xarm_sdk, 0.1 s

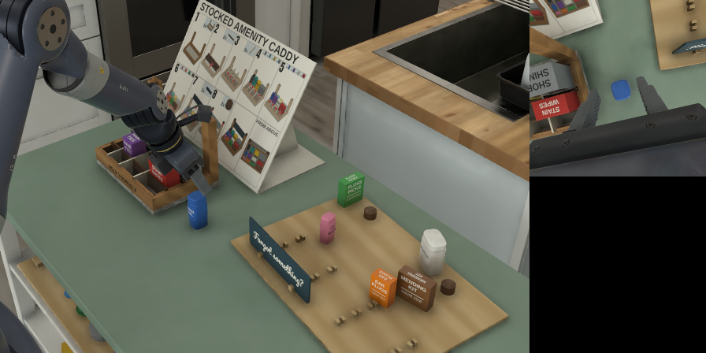R 592 198 111, 43 0 -90, -1 -100 0, 55. Base. Camera -37 -793 963, 51 63 -59, 78 -63 0
arm.set_servo_cartesian([591.8, 198.5, 110.9, -180.0, -25.3, -0.7])
arm.set_gripper_position(428)
base.move(0.0, 0.0, 0.0)

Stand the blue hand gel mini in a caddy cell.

arm.set_servo_cartesian([591.2, 198.7, 110.4, -179.9, -24.8, -0.7])
base.move(0.0, 0.1, 0.0)
